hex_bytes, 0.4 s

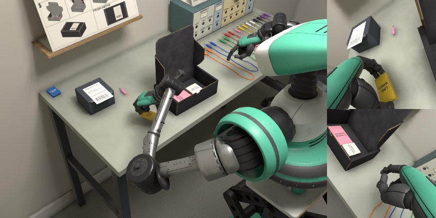R 335 880 1235, 1 100 0, -90 1 45, 0, tips 33 78 94, 29 109 121, 5 40 64, -10 37 59, -22 37 54. L -56 965 1005, 0 100 0, 88 0 -48, 58, tips 15 -11 125, 24 -84 125, 6 -83 125, -10 -41 57, -21 -41 51. Base. Camera 1862, 0 68 73, 100 0 0

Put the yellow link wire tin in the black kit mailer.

800800800800800800FFF800800800800800800800800800800800800800800800A38AED5D97EF80F9E28D880080080080080080080180C7FA7F97E27F1800800800800800800
